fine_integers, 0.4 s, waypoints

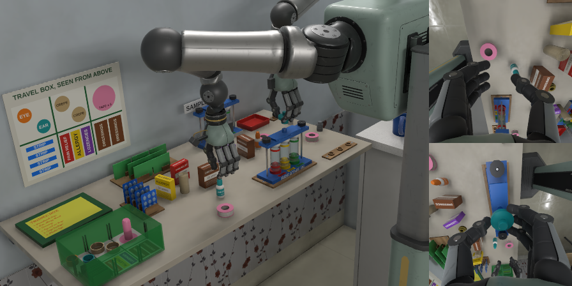R 391 -4 1107, -6 1 -100, -100 1 6, 36, tips 0 -25 144, 23 20 145, 0 29 147, -23 19 145. L 389 281 1033, 0 -1 -100, 99 -10 0, 39, tips 0 28 145, 23 -27 146, 0 -28 146, -23 -27 147. Base. Camera -643 1193 1759, 68 -59 -42, -68 -73 -6
39096,-360,110677,21772,-22090,-712,3638,0,-2461,14426,2303,1972,14538,0,2946,14702,-2303,1872,14483,38938,28077,103326,23288,20998,-135,3864,0,2850,14512,2303,-2690,14649,0,-2784,14616,-2303,-2672,14697,0,0,0

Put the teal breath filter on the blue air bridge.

39105,-286,109617,21805,-22125,-605,2154,0,-1269,14029,2303,1698,14486,0,1313,14302,-2303,1814,14474,38929,28092,103326,23291,21003,-128,3835,0,2912,14468,2303,-2685,14651,0,-2831,14605,-2303,-2661,14703,-1,9,-3
